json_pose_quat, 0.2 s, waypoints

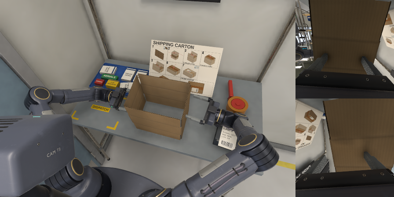R 548 -197 1034, 13 99 3, -98 14 -14, 110. L 504 102 1031, -1 -100 -1, 99 -1 14, 99. Base. Camera -8 -233 1832, 55 27 -79, 31 -94 -10
{"right": {"position": [0.548, -0.197, 1.034], "rotation": [0.572, -0.497, 0.491, 0.431], "gripper": 0.110}, "left": {"position": [0.504, 0.102, 1.031], "rotation": [0.529, 0.541, 0.461, -0.464], "gripper": 0.099}, "base": [0.000, 0.000, 0.000]}

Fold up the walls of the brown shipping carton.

{"right": {"position": [0.552, -0.198, 1.016], "rotation": [0.548, -0.458, 0.533, 0.453]}, "left": {"position": [0.504, 0.095, 1.018], "rotation": [0.501, 0.508, 0.500, -0.491]}}
